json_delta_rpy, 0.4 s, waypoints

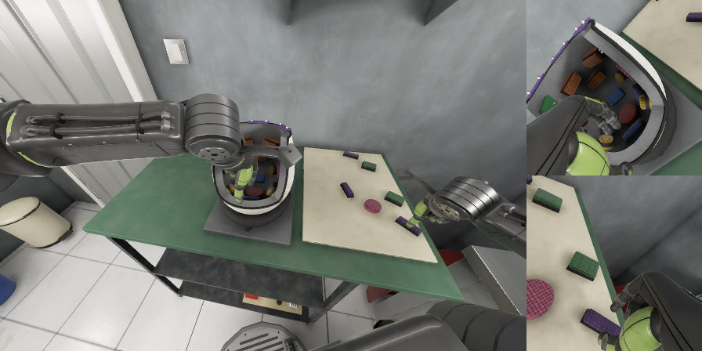R 278 -530 51, 4 1 -100, 38 -93 0, 17, tips 15 24 125, 15 69 125, 6 43 74, -10 40 66, -21 39 60. L 392 -48 191, -4 13 -99, -89 46 9, 45, tips 15 -17 124, 24 -77 125, 6 -77 125, -10 -40 66, -21 -39 59. Base. Camera 102 -23 502, 71 -18 -68, -24 -97 0

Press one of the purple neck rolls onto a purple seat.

{"right": {"position": {"x": -1.8, "y": -0.3, "z": -21.5}, "rotation": {"roll": 0.1, "pitch": 0.0, "yaw": -0.6}, "grip": 0.15, "thumb": {"thumb_x": 0.0, "thumb_y": 2.0, "thumb_z": -1.0}, "index": {"index_x": 0.0, "index_y": -2.0, "index_z": 0.0}, "middle": {"middle_x": -0.2, "middle_y": 0.1, "middle_z": -0.3}, "ring": {"ring_x": 0.0, "ring_y": 0.0, "ring_z": 0.1}, "little": {"little_x": 0.3, "little_y": 0.0, "little_z": 0.1}}, "left": {"position": {"x": 0.3, "y": 3.0, "z": -29.8}, "rotation": {"roll": 0.0, "pitch": -0.5, "yaw": 0.5}, "grip": 0.46, "thumb": {"thumb_x": 0.0, "thumb_y": 0.3, "thumb_z": 0.0}, "middle": {"middle_x": 0.0, "middle_y": 0.9, "middle_z": 0.6}, "ring": {"ring_x": 0.0, "ring_y": 0.0, "ring_z": 0.9}, "little": {"little_x": 0.2, "little_y": -0.3, "little_z": -0.8}}, "base": {"forward": -0.1, "left": -0.1, "turn_left": 0.0}}
